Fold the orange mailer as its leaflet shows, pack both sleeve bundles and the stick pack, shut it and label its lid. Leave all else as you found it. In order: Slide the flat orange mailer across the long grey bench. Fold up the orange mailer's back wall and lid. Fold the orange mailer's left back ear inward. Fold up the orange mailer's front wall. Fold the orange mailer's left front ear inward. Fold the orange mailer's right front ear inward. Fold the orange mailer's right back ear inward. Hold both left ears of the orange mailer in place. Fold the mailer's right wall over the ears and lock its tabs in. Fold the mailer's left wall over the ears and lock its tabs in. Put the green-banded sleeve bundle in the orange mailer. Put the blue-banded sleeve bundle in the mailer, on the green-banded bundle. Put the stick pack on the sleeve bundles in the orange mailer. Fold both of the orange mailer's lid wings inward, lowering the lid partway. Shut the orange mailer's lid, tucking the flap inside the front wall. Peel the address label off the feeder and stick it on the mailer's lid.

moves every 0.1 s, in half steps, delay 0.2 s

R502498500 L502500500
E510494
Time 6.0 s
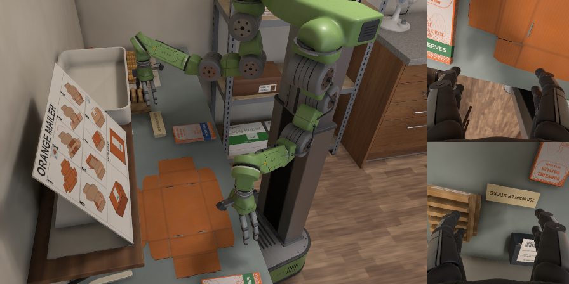C541 R431736607500600500544500410126t518426647i518574647m482574647r482426647e505688590 L530747439500600500456500590126t518574647i518426647m482426647r482574647e579704495

E535480
E565462
E587449
E588449
E566462
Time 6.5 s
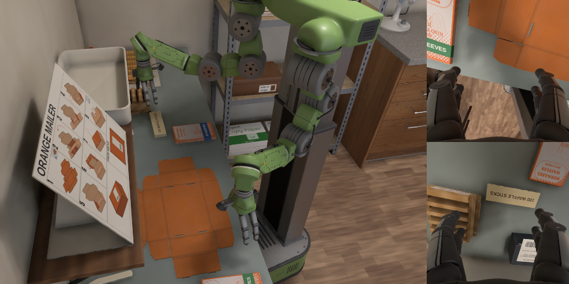C541 R431736607500600500544500410126t518426647i518574647m482574647r482426647e505688590 L530748439500600500456500590126t518574647i518426647m482426647r482574647e580704495

hold
hold
hold
hold
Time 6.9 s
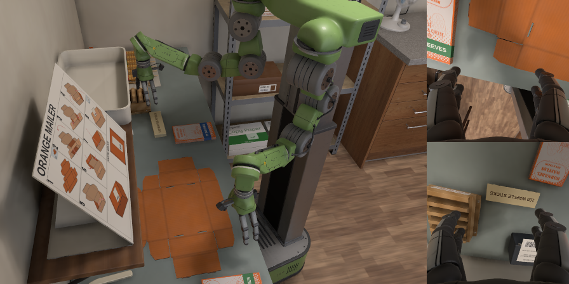C541 R431735607500600500544500410126t518426647i518574647m482574647r482426647e505688590 L530747439500600500456500590126t518574647i518426647m482426647r482574647e580704495

hold
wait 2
B498503498
B492509495
B485519490
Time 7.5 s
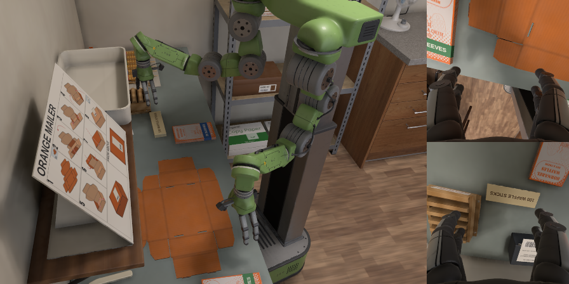C541 R432736607500600500544500410126t518426647i518574647m482574647r482426647e505688589 L530747439500600500456500590126t518574647i518426647m482426647r482574647e580704495

B477528486
B471536481
B465542478
B461548474
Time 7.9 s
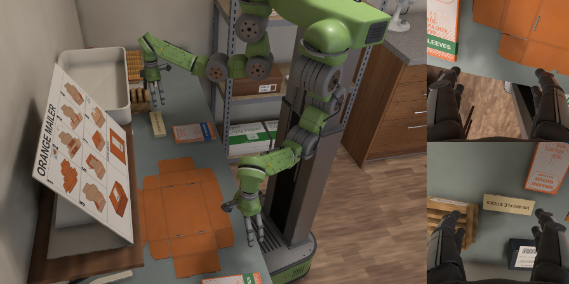C541 R446736607500600500541500409126t518426647i518574647m482574647r482426647e519688586 L538747436500600500459500591126t518574647i518426647m482426647r482574647e590704490

B458553472
B456555471
B456555471
B456555471
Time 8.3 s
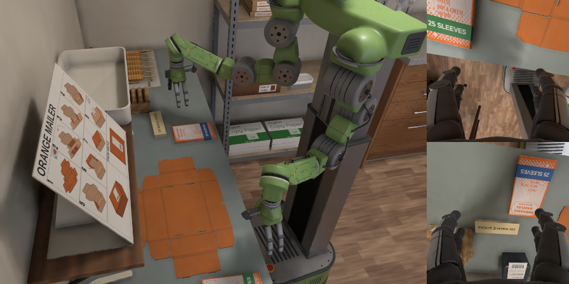C541 R475735605500600500534500406126t518426647i518574647m482574647r482426647e546688579 L554747427500600500466500594126t518574647i518426647m482426647r482574647e609704477

B459553472
B462548475
B466542478
B471535481
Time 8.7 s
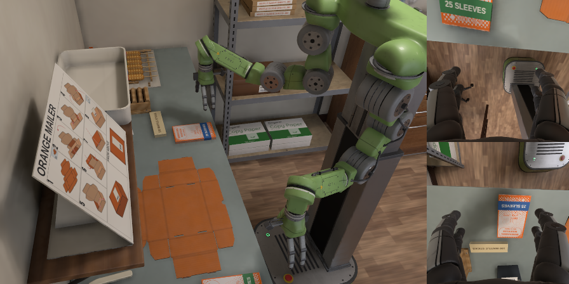C541 R505735600500600500526500403126t518426647i518574647m482574647r482426647e573688569 L570747417500600500474500597126t518574647i518426647m482426647r482574647e628704462

B478527485
B485518490
B492509495
hold
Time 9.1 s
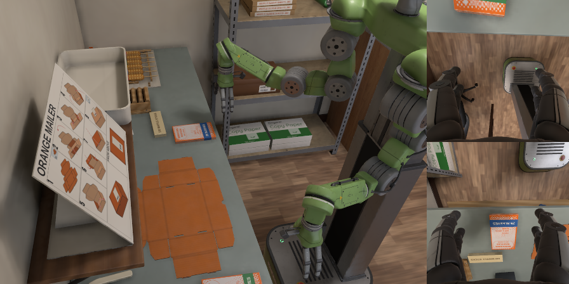C541 R522735596500600500522500402126t518426647i518574647m482574647r482426647e588688563 L578747410500600500478500598126t518574647i518426647m482426647r482574647e638704453

hold
hold
hold
hold
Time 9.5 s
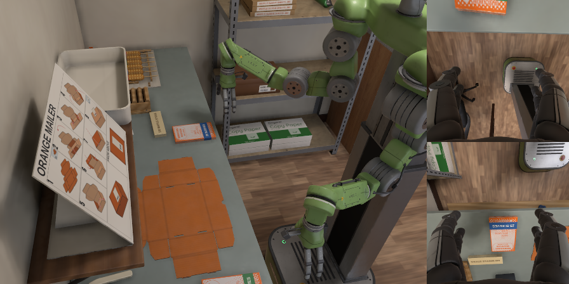C541 R521736597500600500521500402126t518426647i518574647m482574647r482426647e589688563 L577748411500600500479500598126t518574647i518426647m482426647r482574647e639704453

hold
hold
hold
hold
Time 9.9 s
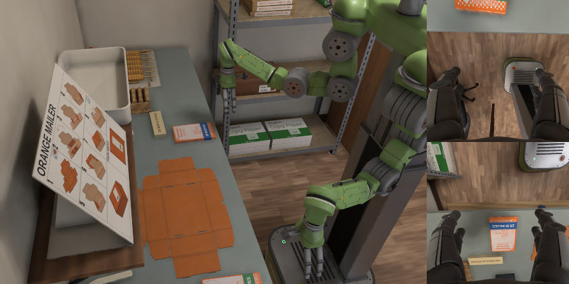C541 R522735597500600500521500402126t518426647i518574647m482574647r482426647e589688562 L578747410500600500479500598126t518574647i518426647m482426647r482574647e639704453

hold
R505500504502498499500
R510506507507496498500
R516514515512494495500
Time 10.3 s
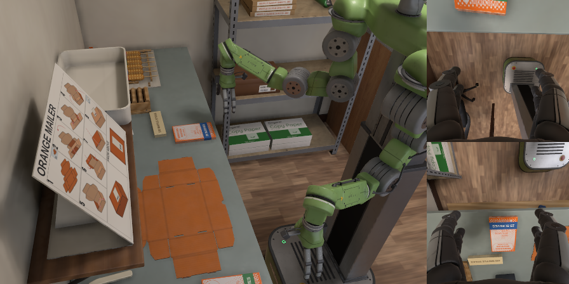C541 R522736597501600500522500402126t518426647i518574647m482574647r482426647e589688562 L578748411500600500479500598126t518574647i518426647m482426647r482574647e639704453

R520520525519490491500
R525524533525484487500e507516490
R533526542532480483500e512524489 Le498500499
R539524550537476480500e515528486 Le500498500
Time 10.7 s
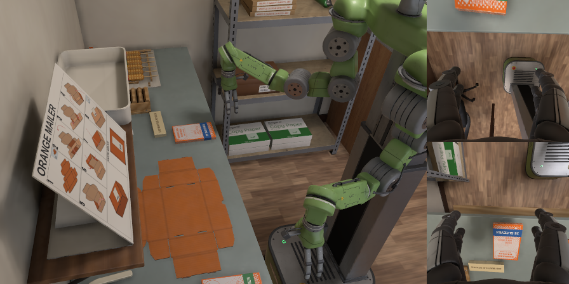C541 R527740603507599515531513406126t518426647i518574647m482574647r482426647e590690561 L578748410500600500479500598126t518574647i518426647m482426647r482574647e639704453

R544520555543470476500
R546512560547466468500
R548502561551462463500
R546488562557456457500
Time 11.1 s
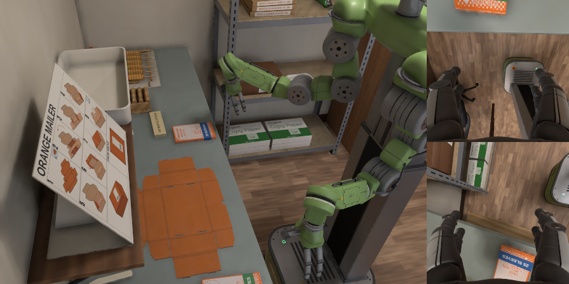C541 R534744614517589542551529419126t518426647i518574647m482574647r482426647e594694558 L578747411500600500478500598126t518574647i518426647m482426647r482574647e639704453

R541472558561452450500
R535454550566448443500
R524436537568446435500
R512422516573442426500
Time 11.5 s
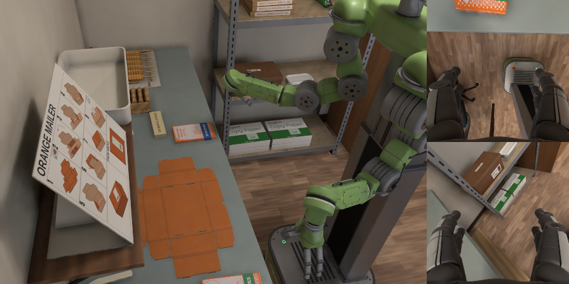C541 R542738627521557580583532455126t518426647i518574647m482574647r482426647e602698553 L578748410500600500479500598126t518574647i518426647m482426647r482574647e639704453

R494410492576442421500
R474404461583442413500
R446406425591438402500
R412430392588436397500
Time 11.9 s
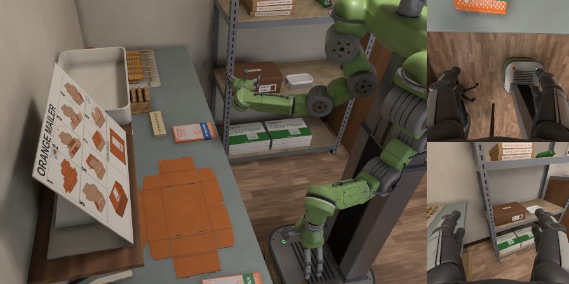C541 R541719627499501600600491501126t518426647i518574647m482574647r482426647e614700549 L578748410500600500479500598126t518574647i518426647m482426647r482574647e639704453

R382468374578436401500
R500500500502498499500
hold
hold
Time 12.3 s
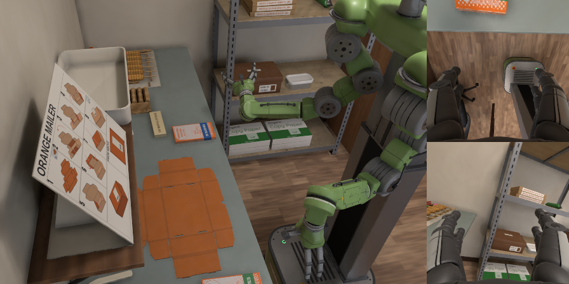C541 R536712622486485598595471509126t518426647i518574647m482574647r482426647e618700548 L578747410500600500479500598126t518574647i518426647m482426647r482574647e639704453

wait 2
R502498501500500500500
hold
R502500501
R502500501
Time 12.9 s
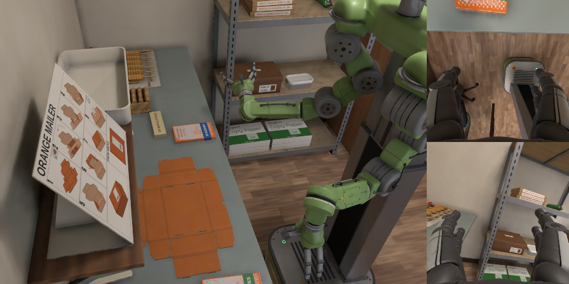C541 R536712622485484598595471510126t518426647i518574647m482574647r482426647e618700548 L578748410500600500478500598126t518574647i518426647m482426647r482574647e639704453

hold
L500498500
hold
R496498499501498498500
R489496496502494492500
R478496491507490485500
R467496486509484478500
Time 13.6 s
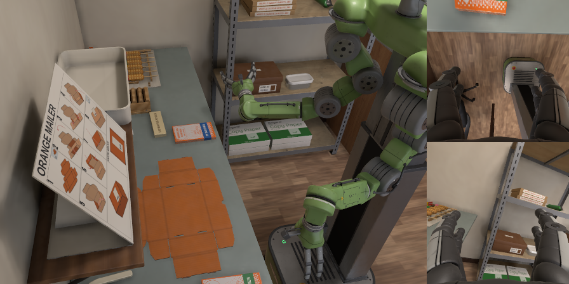C541 R534712622483484597594468511126t518426647i518574647m482574647r482426647e618700548 L578748410500600500478500598126t518574647i518426647m482426647r482574647e639704453

R510500503498504508500
R523502507493508515500
hold
hold
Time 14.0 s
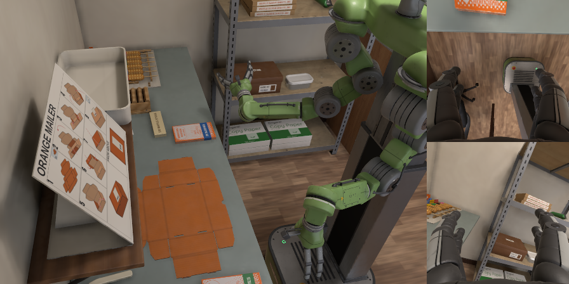C541 R533711621481483597593465513126t518426647i518574647m482574647r482426647e618700548 L578748410500600500478500598126t518574647i518426647m482426647r482574647e639704453

hold
R470480497503496503500 L459492490
R436458491505492506500 L414484480
R415444483506490506500 L388480476
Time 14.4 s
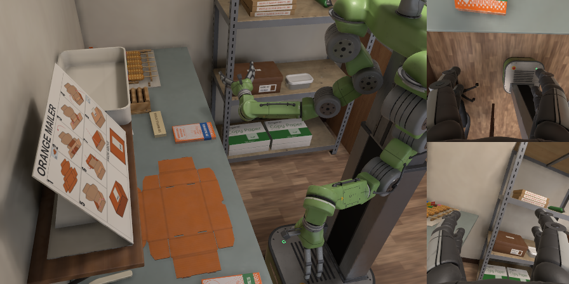C541 R533711622482483597594469512126t518426647i518574647m482574647r482426647e617700548 L575747410500600500478500598126t518574647i518426647m482426647r482574647e637704452

R415446476507488504500 L387482478
R423442472510486501500e472496502 L390480483e407484457
R430440468513484498500e464490502 L390478489t500499500i500501500m500501500r500499500
R435438466516482495500 L393478494499500504500
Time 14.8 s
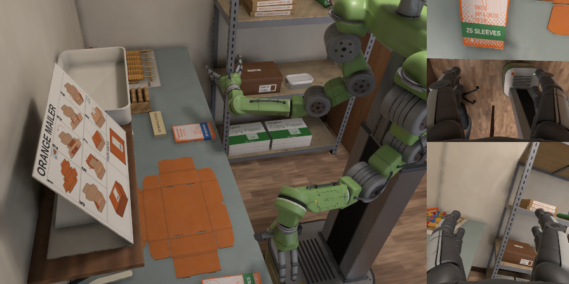C541 R515699617475478594594471518126t518426647i518574647m482574647r482426647e606700550 L552744405501600500478500598126t518574647i518426647m482426647r482574647e618700441

R434434463518482495500 L392478496500500508500t500497500i500503500m500503500r500497500
R434438463519482493500 L389480500499500510500t500495502i500507503m500507503r500493503
R434438463519482491500 L389480502498500512500t500498500i500502500m500502500r500498500
R435440459520480489500 L393480503498500514500t500497501i500505501m500505501r500495501
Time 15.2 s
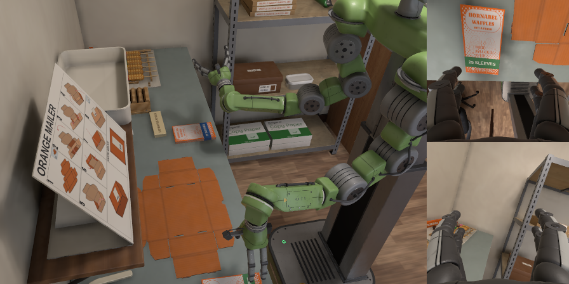C541 R501686610463468587590465525126t518426647i518574647m482574647r482426647e600698550 L530740404498600500478499598126t518571647i518429647m482429647r482571647e600694435

R438444458522480488500 L400480505499498518500t500489502i500518503m500518503r500482503
R444450458525482487500 L414482509499498518500t500498499i500501499m500501499r500499499
R449454455528482483500 L424484510499500518500t500499498i500500498m500500498r500500498
R455458449528482483500 L432488511497500518500t500501498i500496497m500496497r500504497
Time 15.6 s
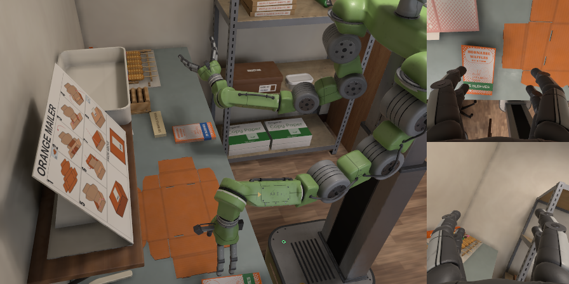C541 R487675601450459576583453529126t518426647i518574647m482574647r482426647e595696550 L509736405489599499478498597106t518563649i518441650m482441650r482559650e587688433

R459460443531482482500 L438488510496500520500t500498499i500500498m500500498r500500498
R462462440530484484500 L446490513499498518500t500495500i500503499m500503499r500497499
R465466437528484483500 L450490512499498518500t500492501i500510502m500510502r500490502
R468468434528484483500 L455492516499500518500t500481502i500526502m500526502r500474502
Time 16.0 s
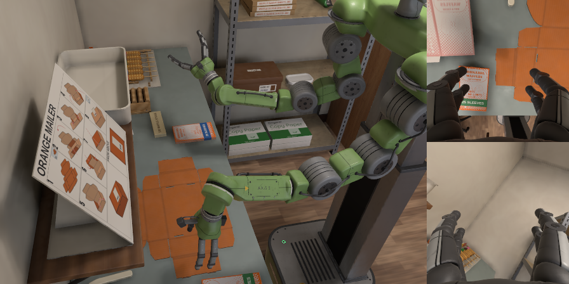C541 R477666589437452560573438527126t518426647i518574647m482574647r482426647e594695549 L495734408477597498478497597109t518563647i518438647m482438647r482562647e582686433

R473474437528484483500 L457492516499500518500t500498500i500504500m500504500r500496500
R485482460518488489500 L462492516499500516500t500502499i500499498m500499498r500501498
R496492484 L466492515497498516500t500506498i500494498m500494498r500506498
L469492518497498518500t500499499i500499499m500499499r500501499
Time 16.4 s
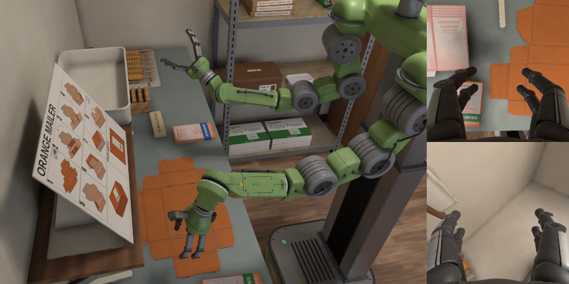C541 R471661577426450545564426522126t518426647i518574647m482574647r482426647e594694549 L486733411467594497478495597090t518555647i518449648m482449648r482551648e580686435

L471496520499500518500t500494500i500504500m500504500r500496500
L473496519499500516500t500491500i500508500m500508500r500492500
L475494520499500516500t500485500i500519499m500519499r500481499
L477494520499498516500t500497500i500503500m500503500r500497500
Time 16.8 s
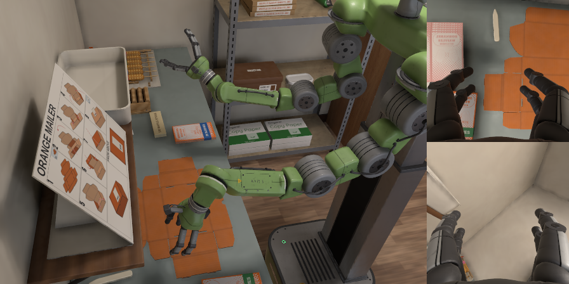C541 R470661577426450544563426522126t518426647i518574647m482574647r482426647e595694549 L479732414456590496478494597084t518551647i518451647m482451647r482549647e580688437

L479496521499500516500t500501500i500501500m500501500r500499500
L482496519499500516500t500502500
L485498521499500516500t500498500
L491498514t500499500i500503500m500503500r500497500
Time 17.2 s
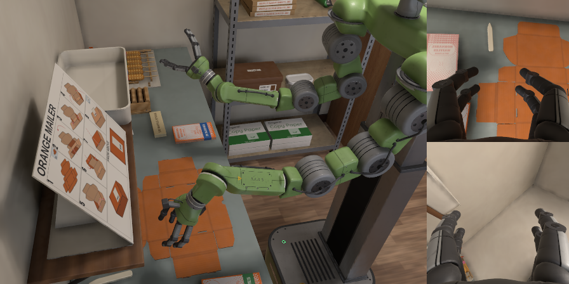C541 R470661577426450544563426522126t518426647i518574647m482574647r482426647e595694549 L473731418446584495478492597073t518547647i518457647m482457647r482543647e581691439

Lt500494499i500510499m500510499r500490499
Lt500498500i500499500m500499500r500501500
Li500497500m500497500r500503500
hold
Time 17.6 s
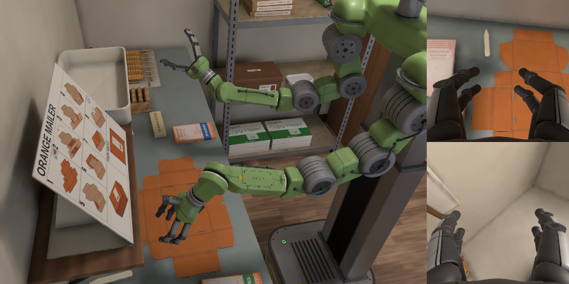C541 R470661577426450544563426522126t518426647i518574647m482574647r482426647e595694549 L472731420443582494478491597063t518542646i518462646m482462646r482538646e582692440

hold
L504496499
R506496500
L504496499
hold
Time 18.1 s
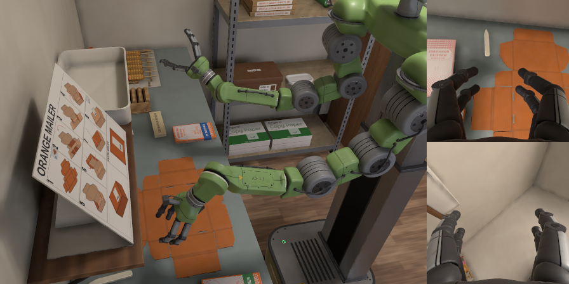C541 R470661577426450544563426522126t518426647i518574647m482574647r482426647e595694549 L472730420443582495478491597069t518543647i518457646m482457646r482543646e583692440

hold
hold
R500500500502500501500
R498500493505498497500
R493500483508496494500
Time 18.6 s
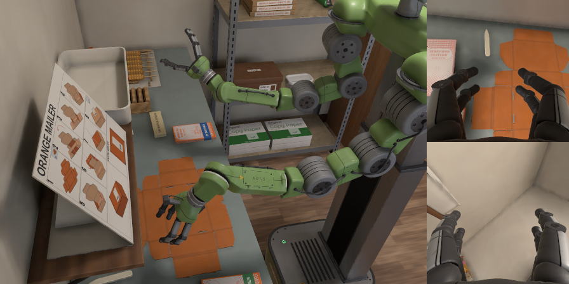C541 R471661577426450544563426522126t518426647i518574647m482574647r482426647e595694549 L472730420443582495478491597069t518543647i518457646m482457646r482543646e583692440

R486498471512492489500
R477502458517490484500
R471508445525486480500e494508498 Le498496499
R468512434530482476500
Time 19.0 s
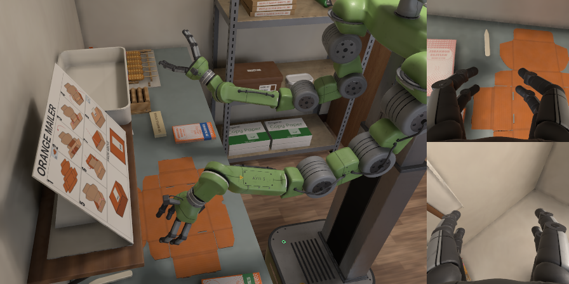C541 R468661572421451538558421520126t518426647i518574647m482574647r482426647e595693548 L472730420443582495478491597069t518543647i518457646m482457646r482543646e583692440

R467518423536480471500
R468524413541478469500
R470536405548476467500
R475546403552472466500
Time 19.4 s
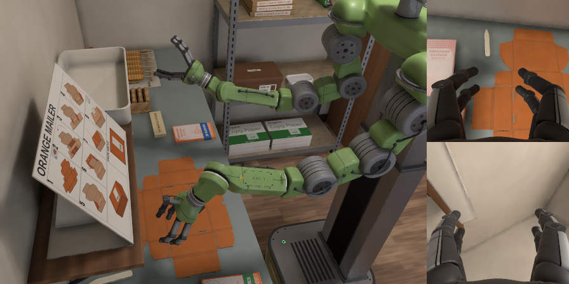C541 R460665558410460518541409506126t518426647i518574647m482574647r482426647e594693548 L472730420443582494478491597069t518543647i518457646m482457646r482543646e583692440

R484556401555472463500e492534498
R495568406560472462500
R506574406562470462500e495512496
R517582417566468464500e495510496
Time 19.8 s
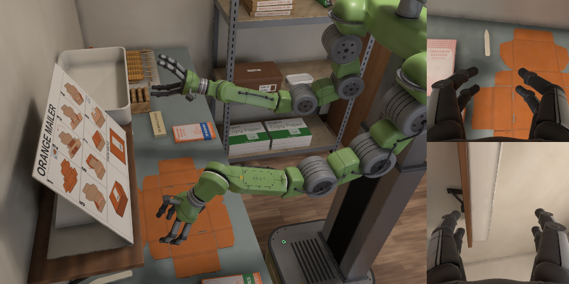C541 R455676537402482491519405477126t518426647i518574647m482574647r482426647e593698547 L472730420443582495478491597069t518543647i518457646m482457646r482543646e583692440

R527586431566468464500e495508496 Le498514499
R537592447566468464500e493514496 Le496508499
R543584461565470465500
R549586475565470465500
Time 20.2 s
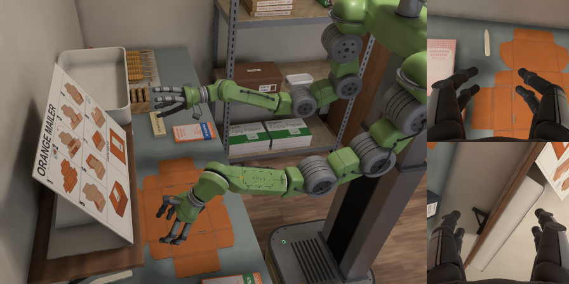C541 R459695521406516470506421439126t518426647i518574647m482574647r482426647e593701546 L473730420443582495478491597069t518543647i518457646m482457646r482543646e583693440

R555578492562472467500
R555570504557474469500
R557562513555476471500
R552552520550478473500
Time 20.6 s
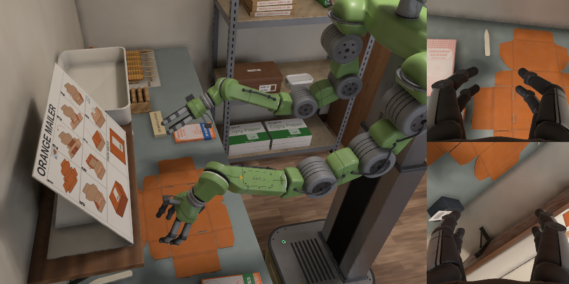C541 R469712517420551468506454412126t518426647i518574647m482574647r482426647e594699546 L472730420443582495478491597069t518543647i518457646m482457646r482543646e583693440

R547540525542482477500
R544534526537484480500
R538524526532486483500
R531518522527490485500
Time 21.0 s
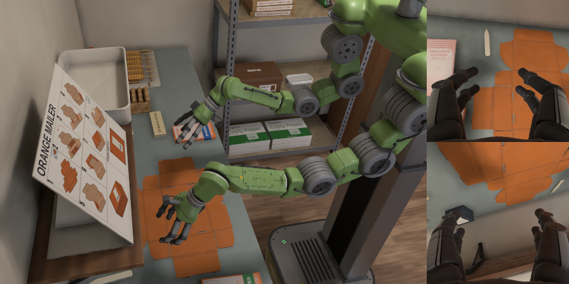C541 R480723521435572478515483403126t518426647i518574647m482574647r482426647e595697546 L472730420443582495478491597069t518543647i518457646m482457646r482543646e583693440

R524512518520492489500
R515508511512496493500
R508502507506498495500
hold
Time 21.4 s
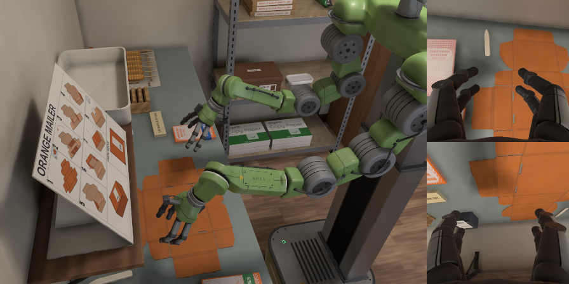C541 R486727526443581487521499402126t518426647i518574647m482574647r482426647e595696545 L472730420443582495478491597069t518543647i518457646m482457646r482543646e583693440

hold
R497498497
R470500482498500501500
R439504467496500501500
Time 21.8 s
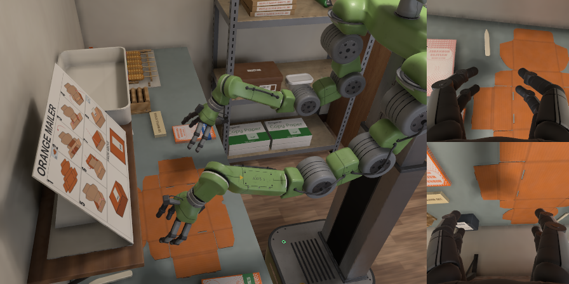C541 R486727526444582488521500402126t518426647i518574647m482574647r482426647e595696545 L472730420443582495478491597069t518543647i518457646m482457646r482543646e583693440

R421506459494500498500
R415506455494500498500
R417504456494500500500
R419504456493500502500
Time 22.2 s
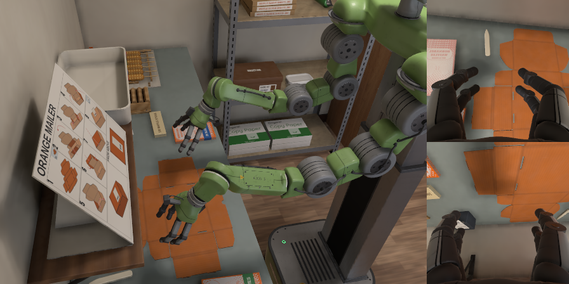C541 R473729520445582485521497402126t518426647i518574647m482574647r482426647e580693542 L472730420443582494478491597069t518543647i518457646m482457646r482543646e583693440

R421504459492500500500
R426502461494500500500
R452500473
hold
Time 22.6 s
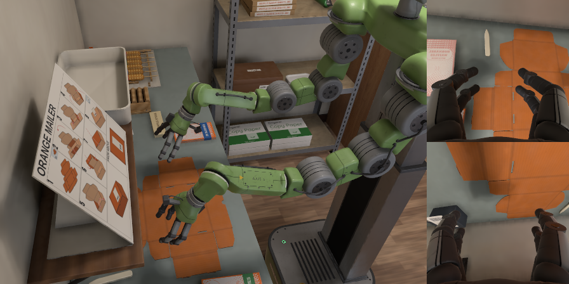C541 R456730511446582482521492403126t518426647i518574647m482574647r482426647e564686537 L472730420443582494478491597069t518543647i518457646m482457646r482543646e583693440

hold
hold
hold
hold
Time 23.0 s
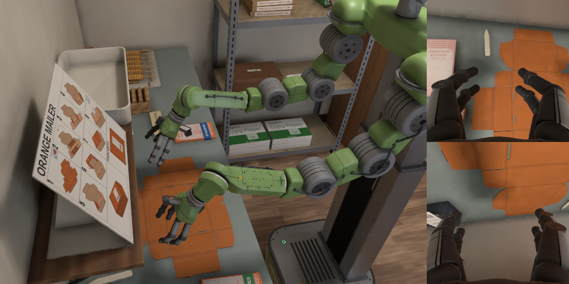C541 R452730508445582481522492403126t518426647i518574647m482574647r482426647e562685537 L472730420443582495478491597069t518543647i518457646m482457646r482543646e583693440

R500500500
hold
hold
hold
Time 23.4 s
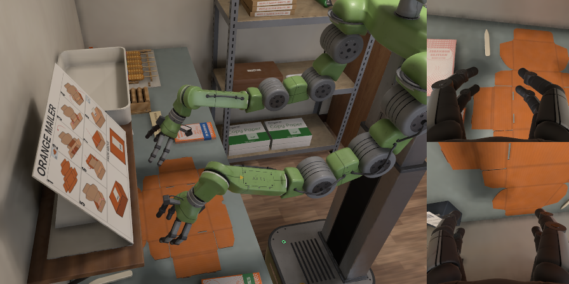C541 R452730508445582481522492403126t518426647i518574647m482574647r482426647e562685537 L472730420443582495478491597069t518543647i518457646m482457646r482543646e583693440

R502498501 L504498501
R502506501e494508500 L504506501e498508501
R502522501e496522501 L502522501e498522501
R502540501e496538501 L502540501e498538501
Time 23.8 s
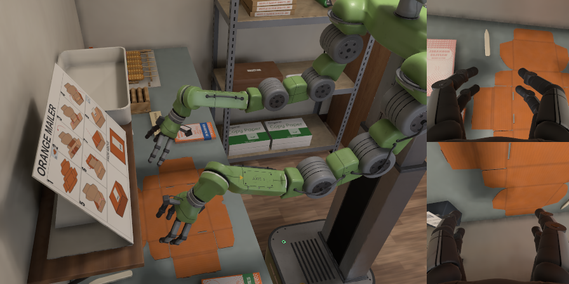C541 R452730508445581481522492403126t518426647i518574647m482574647r482426647e562685537 L472730420443582495478491597069t518543647i518457646m482457646r482543646e583693440

R502552501e496546501 L500552500e498546499
R502558501e496550501 L502556501e498550499
R502554501e496550501 L502552501e498548499
R504546501e496548501 L504546501e498546499
